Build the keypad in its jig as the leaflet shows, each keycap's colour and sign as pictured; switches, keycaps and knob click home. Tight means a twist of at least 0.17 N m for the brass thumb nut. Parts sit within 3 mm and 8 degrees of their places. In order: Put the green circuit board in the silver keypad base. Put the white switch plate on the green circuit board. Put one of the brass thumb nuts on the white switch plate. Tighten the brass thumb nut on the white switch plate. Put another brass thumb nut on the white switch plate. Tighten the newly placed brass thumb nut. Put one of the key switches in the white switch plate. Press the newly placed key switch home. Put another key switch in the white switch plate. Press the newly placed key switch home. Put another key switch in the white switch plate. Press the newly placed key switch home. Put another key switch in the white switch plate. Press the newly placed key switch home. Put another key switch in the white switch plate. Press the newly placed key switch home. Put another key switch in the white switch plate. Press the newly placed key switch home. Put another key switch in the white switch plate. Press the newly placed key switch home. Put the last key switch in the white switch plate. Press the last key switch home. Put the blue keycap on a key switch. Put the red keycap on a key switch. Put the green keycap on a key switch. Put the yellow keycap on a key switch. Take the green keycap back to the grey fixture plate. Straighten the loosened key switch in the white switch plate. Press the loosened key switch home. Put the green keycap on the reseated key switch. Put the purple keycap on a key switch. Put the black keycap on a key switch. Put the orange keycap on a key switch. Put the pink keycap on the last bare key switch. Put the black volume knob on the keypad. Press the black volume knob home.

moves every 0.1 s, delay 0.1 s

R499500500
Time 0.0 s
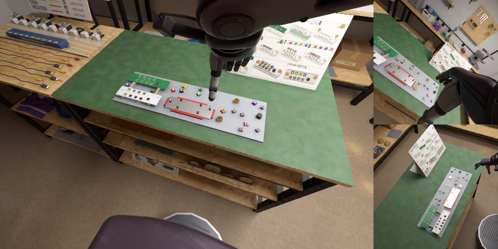C555 R517556317500600500538500592081t513490603i518589604m503590605r489590602l476588586e563489263 E523555

B502503502
B506512509
B511523518
B517535527
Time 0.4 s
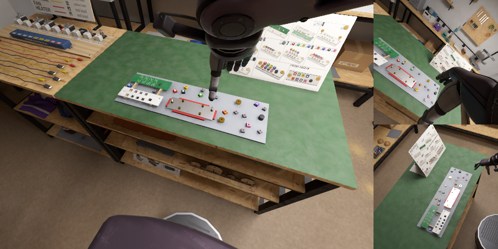C555 R516556318499600500538500592081t513490603i518589604m503590605r489590602l476588586e563489263 E523555

B522544534
B525552540
B527557543
B527559544
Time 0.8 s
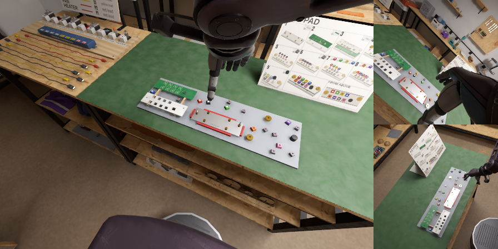C555 R516556318500600500538500592081t513490603i518589604m503590605r489590602l476588586e565489260 E523555

B527559544
B526556543
B524550539
B520542532
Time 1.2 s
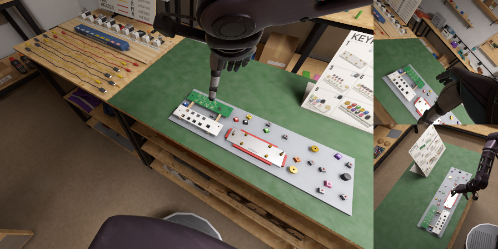C556 R517556317500600500538500592081t513490603i518589604m503590605r489590602l476588586e566489259 E523555

B516532525
B510521516
hold
hold
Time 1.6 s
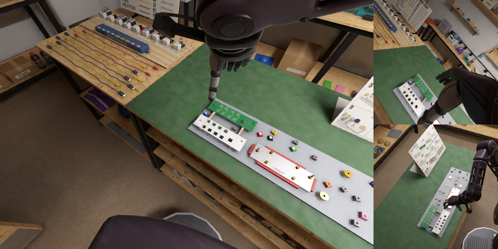C556 R517556317500600500538500592081t513490603i518589604m503590605r489590602l476588586e565489261 E523555

hold
hold
hold
hold
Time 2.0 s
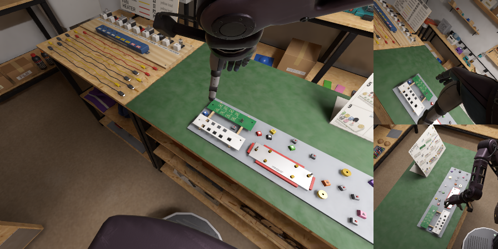C555 R517556317499600500538500592081t513490603i518589604m503590605r489590602l476588586e563489263 E523555

hold
hold
hold
hold
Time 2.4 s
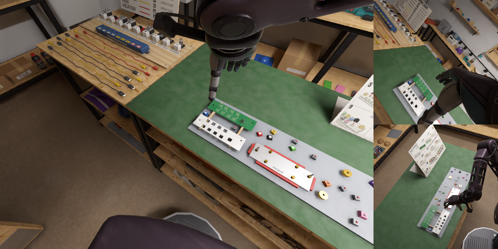C555 R517556317500600500538500592081t513490603i518589604m503590605r489590602l476588586e563489263 E523555

hold
E498500
E482499
E453496
E418493
E389491
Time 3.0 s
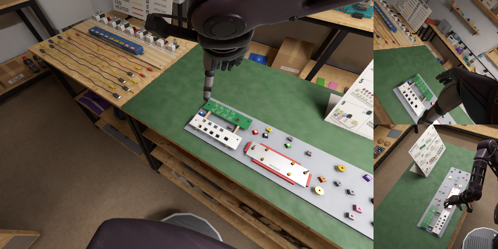C555 R511556318500600500533500595081t513490603i518589604m503590605r489590602l476588586e561489267 E519555

E373490
E374490
E392491
E425494
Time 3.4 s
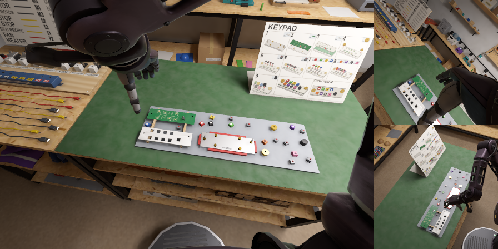C553 R470557313500600500485500599081t513490603i518589604m503590605r489590602l476588586e538490291 E491553

hold
hold
hold
hold
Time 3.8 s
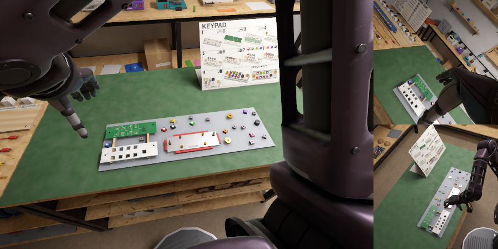C552 R450557302500600500460500592081t513490603i518589604m503590605r489590602l476588586e522490298 E477552

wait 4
Ri501500500r500491501l500498501
Rm501500500r500464495l502480506
Ri502500500m502500500r502446473l505455497
Rr502456456l506448473
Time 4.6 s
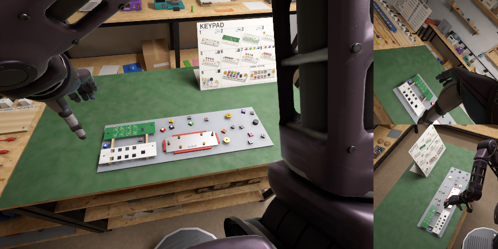C552 R450557302500600500459500591081t513490603i518589604m503590605r489577603l477583588e522490298 E476552

Rl504466460
hold
Rl500500487
Rr500500498l501500498
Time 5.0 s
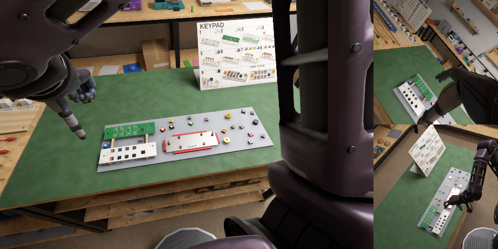C552 R450557302500600500459500591081t513489603i520589604m505590605r491533560l482532555e522490298 E476552

R498500500r500500498l500500498
R495502504500500501500
R490506512499500502500r500500498e496512514
R485511522499501503500e493522524
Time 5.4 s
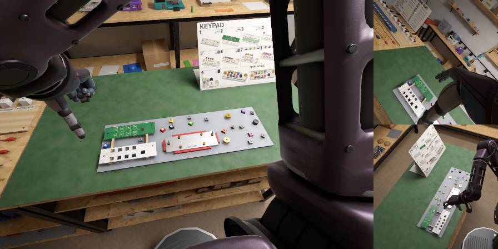C552 R449558303499600500459500591081t513489603i520589604m505590605r491533558l482533551e521491299 E476552

R481517532499502503500e490532531
R479525540499503504500r500500499e488540534
R479534547500505504500e488549536
R483543551500507503500e489556535
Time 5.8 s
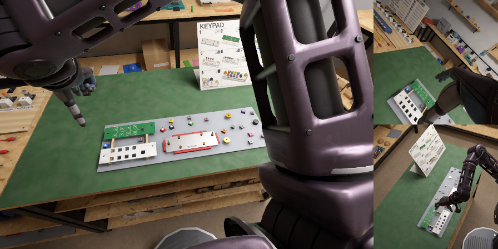C552 R442565316495600497462500593081t513489603i520589604m505590605r491533556l482532550e518502310 E476552

R489552553501508501500e491562532
R496559551501509500500e493564527
R503562546502510498500e496563521
R508561539503509497500e498559515
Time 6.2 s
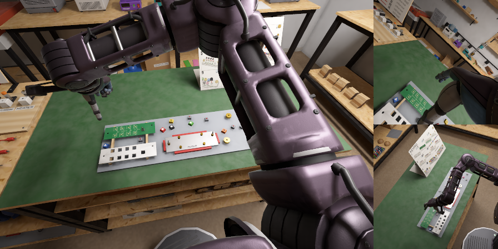C552 R438586336494600498473500596081t513489603i520589604m505590605r491533556l482532550e514525322 E476552

R511555530503508496500e501552510
R512546521502507497500e500539505
R510532513502505497500e500526502
R506518506e500515501
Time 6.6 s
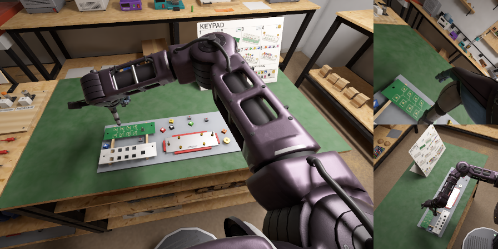C552 R442606348498600501483499599081t513489603i520589604m505590605r491533556l482532550e514544326 E476552

Re501507501
hold
hold
R499500499
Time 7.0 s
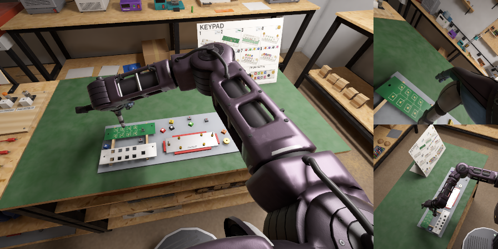C552 R443610349500600502484498599081t513489603i520589604m505590605r491533556l482532550e514550327 E476552

R499500499t500504501i500495501m500495500
R499508498t500510501i500492501m500490500e497500499
R499517497m500495500e493499498
R499527498i500495500m500495500e492507498
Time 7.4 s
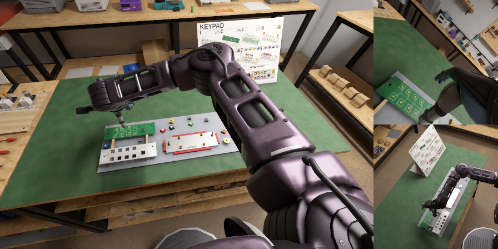C552 R443612349500600502484498599074t513496605i520583605m505583605r491533556l482532550e514550326 E476552

R499531498500501500500t500505501m500497500
R499534498t500516501i500491501m500490500r500500498l501501498
R499532498t500499500i500499500m500498500r500501500l501500500
R500527498t500496499i500501500
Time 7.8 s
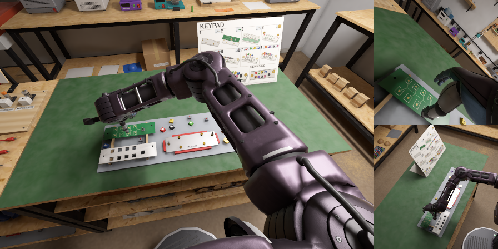C552 R443624349500600501485499599057t513507605i520576606m505576605r491533555l482533549e511554326 E476552

R500522498l500500501
R500517498m500502500
R500512498e496505498
R500506499
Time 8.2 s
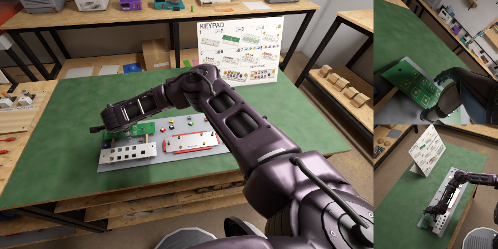C552 R443632349500600502485498599067t513500604i520579606m505579605r491534556l482533550e510561325 E476552

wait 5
R499499498
hold
hold
R500499498
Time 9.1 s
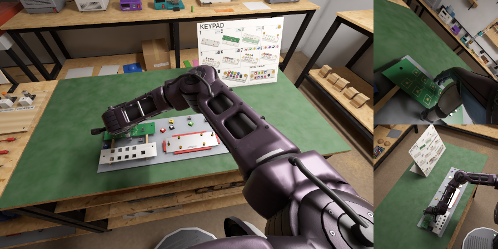C552 R443634349500600502485498599067t513499604i520579606m505579605r491534556l482533550e509561324 E476552

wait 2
Rt500506500i500496500m500495500
hold
Rt500506500i500496500m500495500
Rt500506500i500496500m500495500
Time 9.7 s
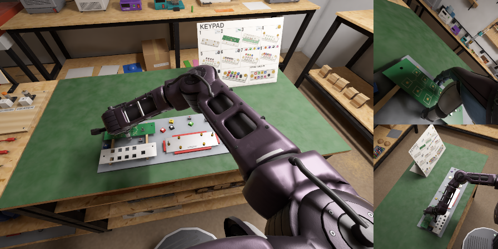C552 R443634349500600502485498599060t513503604i520576606m505576605r491534556l482533550e509561324 E476552

Rt500505500i500496500m500495500
Rt500501500i500496500m500500499
Rt500503500i500501500m500499500r500500499
Ri500501500r500500498l500500499
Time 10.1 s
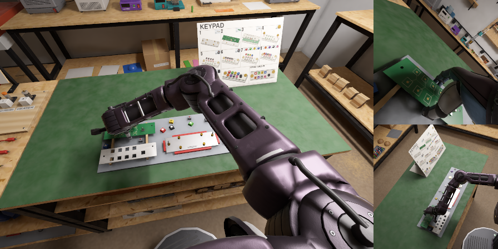C552 R443634349500600502485498599055t513505604i520573606m505573605r491534556l482533550e509561324 E476552

R499498499l500500498
R499497499r500500498
R500494499
R503490498
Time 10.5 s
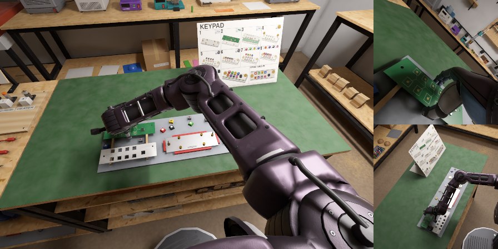C552 R443633349500600502485498599056t513506604i520574605m505574606r492534554l482533549e509561324 E476552

R507488497
R512488496
R518489495e516485506
R526491493e521481507
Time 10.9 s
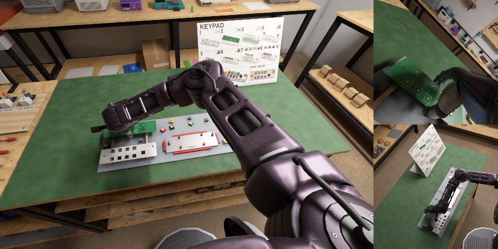C552 R445629348500600502485498599056t513506604i520574605m505574606r492534553l482533548e512559326 E476552

R533492492e526480508
R540493490e534485507
R546492489
R550493488
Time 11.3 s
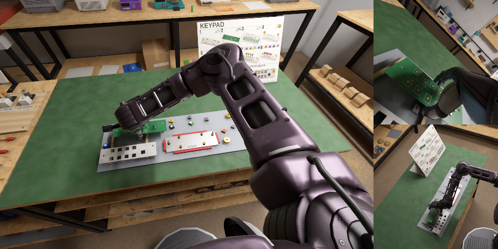C552 R458626346499600502485498599056t513506604i520574605m505574606r492534553l482533548e522551328 E476552

R553494487e547492501
R552494487e547492498
R552495487e549492495
R549495488e547495492
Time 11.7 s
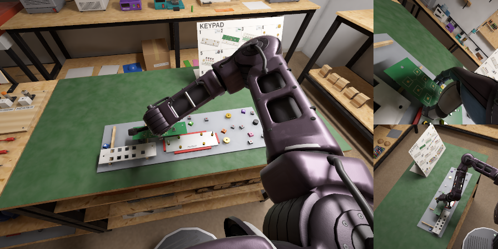C552 R478623341499600502485498599056t513506604i520574605m505574606r492534553l482533548e540548329 E476552

R545497489e545498490
R539498490e540499489
R532499492e535500489
R524501493e529504490
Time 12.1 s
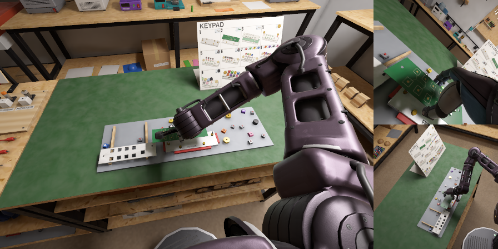C552 R496622337499600502485498599056t513506604i520574605m505574606r492534553l482533548e558547326 E476552

R517503495e522505492
R511504497e514506494
R505504498e507505497
R501501499e503501499
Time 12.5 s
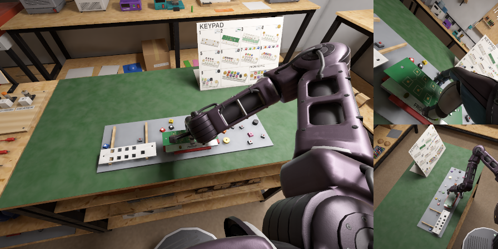C552 R504623336499600502485498599056t513506604i520574605m505574606r492534553l482533548e567548323 E476552

hold
hold
hold
R500502500500500499500
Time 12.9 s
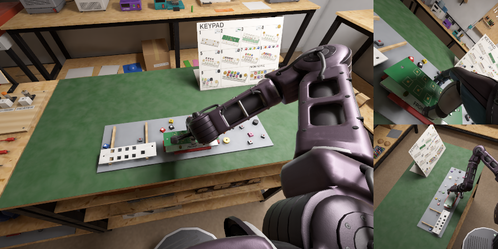C552 R504624335500600502485498599056t513506604i520574605m505574606r492534553l482533548e567549322 E476552

R500504501
R499506501500499498500
R499505501
R499504501
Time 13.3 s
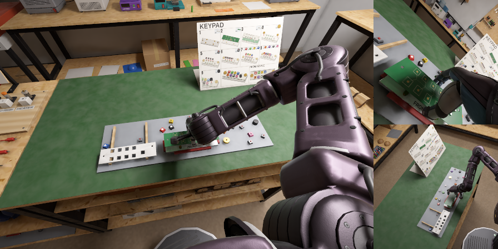C552 R504626336501600502484499599056t513506604i520574605m505574606r492534553l482533548e567550323 E476552

R499503500
hold
hold
hold
R500500499
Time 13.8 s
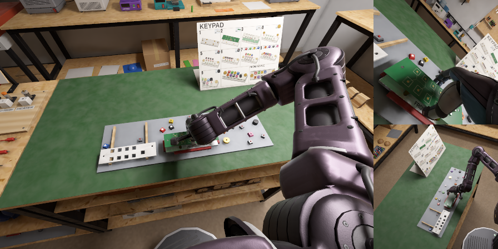C552 R504627336502600502484499599056t513506604i520574605m505574606r492534553l482533548e566550323 E476552

R500501499
hold
R499501499
R499502499
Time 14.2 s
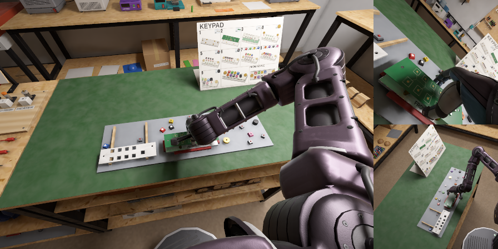C552 R504627336502600502484499599056t513506604i520574605m505574606r492534553l482533548e566551323 E476552

R499503499
R499503499
R499502499
hold
